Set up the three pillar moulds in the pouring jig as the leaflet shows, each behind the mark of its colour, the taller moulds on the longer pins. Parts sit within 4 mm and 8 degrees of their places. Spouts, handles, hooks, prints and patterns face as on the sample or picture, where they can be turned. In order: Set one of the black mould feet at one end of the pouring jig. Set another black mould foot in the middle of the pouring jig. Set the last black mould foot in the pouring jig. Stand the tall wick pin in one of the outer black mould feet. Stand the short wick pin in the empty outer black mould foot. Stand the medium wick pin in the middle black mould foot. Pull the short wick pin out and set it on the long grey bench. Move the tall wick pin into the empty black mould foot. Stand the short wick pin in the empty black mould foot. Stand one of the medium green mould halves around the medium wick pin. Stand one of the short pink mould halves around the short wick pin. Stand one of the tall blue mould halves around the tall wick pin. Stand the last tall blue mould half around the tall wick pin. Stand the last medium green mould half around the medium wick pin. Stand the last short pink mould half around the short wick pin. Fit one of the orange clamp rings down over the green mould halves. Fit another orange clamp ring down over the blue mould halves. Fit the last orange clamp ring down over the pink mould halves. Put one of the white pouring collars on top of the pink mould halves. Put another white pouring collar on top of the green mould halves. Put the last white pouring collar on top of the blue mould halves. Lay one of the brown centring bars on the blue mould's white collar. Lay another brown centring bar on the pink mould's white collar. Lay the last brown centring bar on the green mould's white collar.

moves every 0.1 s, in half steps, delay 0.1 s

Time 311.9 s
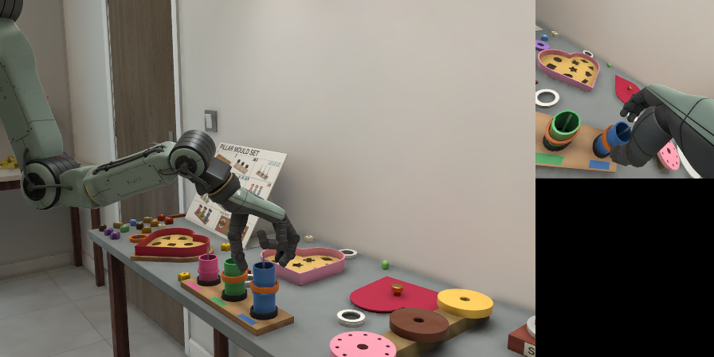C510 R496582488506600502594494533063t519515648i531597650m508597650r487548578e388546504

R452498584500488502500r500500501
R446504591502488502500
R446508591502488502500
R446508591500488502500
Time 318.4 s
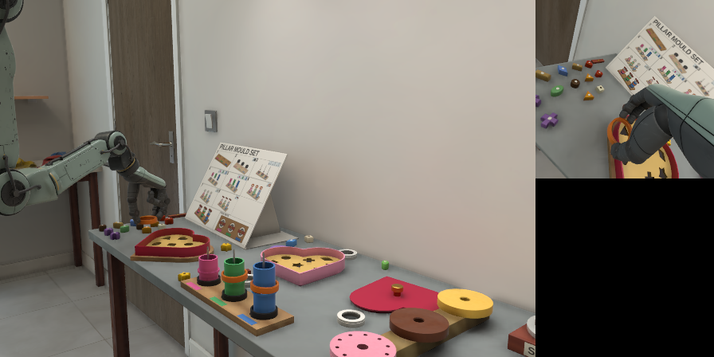C510 R410591613499600501566500575051t519520649i531591650m508590650r487551568e353552514

R565478424
R563478423
R562480421
R562480421
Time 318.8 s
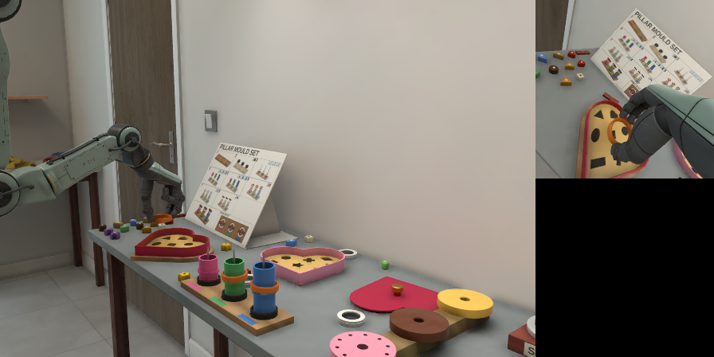C510 R424586596499600501566500576051t519520649i531591650m508590650r487551568e350552512

R560480419
R558482418
R556484418
R553484415
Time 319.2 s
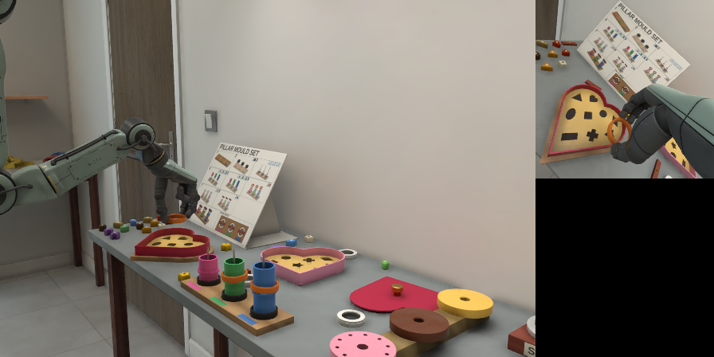C510 R438582578499600501566499576051t519520649i531591650m508590650r487551568e349552514

R551484413
R549486412
R548488410
R548488410
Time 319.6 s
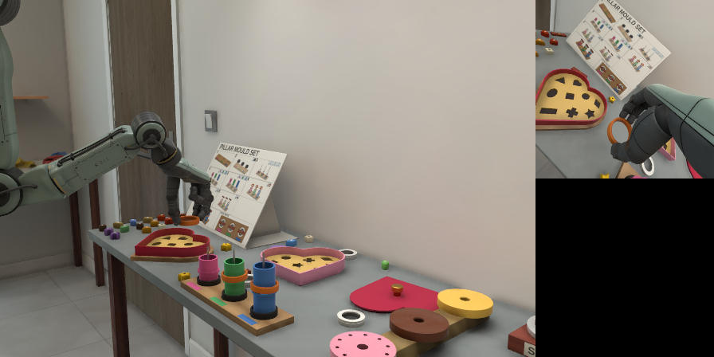C510 R449578558500600501565499576051t519520649i531591650m508590650r487551568e354552517

R546488409
R543494413
R539506422
R532524437
